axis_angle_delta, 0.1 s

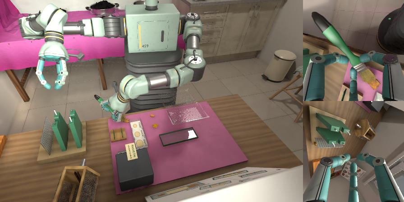R 498 -403 289, 67 -7 -74, 74 -1 67, 20, tips 0 -18 146, 15 9 147, -15 9 147. L 406 -243 43, -28 -47 -84, -79 61 -7, 30, tips 0 24 132, 17 -11 130, -21 -12 132. Base. Camera 1051 -126 688, -73 9 -67, 12 99 1

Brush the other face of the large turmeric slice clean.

right position: 0.0 0.0 0.0; gripper: 2.0; thumb: 0.0 0.0 0.1; index: 0.0 0.0 0.0; middle: 0.0 0.0 0.0
left position: -0.6 -0.8 0.9; rotation: -1.00 -0.08 0.00 0.1; gripper: 1.5; thumb: 0.0 -0.5 -0.3; index: 0.0 0.2 -0.1; middle: 0.2 0.4 -0.1
base: 0.0 0.0 0.0
